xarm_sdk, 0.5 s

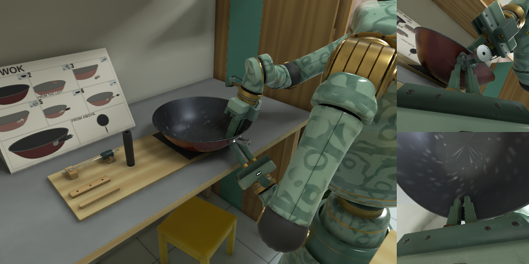R 375 145 87, 25 18 -95, -9 -97 -21, 9. L 355 149 59, 80 -21 56, -45 -83 33, 12. Base. Camera 24 830 537, 49 -71 -50, -82 -57 1
right.set_servo_cartesian([375.0, 144.9, 87.0, -167.7, -12.8, -8.3])
right.set_gripper_position(66)
left.set_servo_cartesian([354.9, 148.9, 58.9, 30.9, -49.5, 127.3])
left.set_gripper_position(95)
base.move(0.0, 0.0, 0.0)

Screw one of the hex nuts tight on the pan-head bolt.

right.set_servo_cartesian([375.0, 144.7, 87.2, -167.6, -12.9, -8.3])
right.set_gripper_position(46)
left.set_servo_cartesian([356.5, 153.3, 58.7, -31.1, -49.3, 203.3])
left.set_gripper_position(2)
base.move(-0.2, 0.0, 0.0)
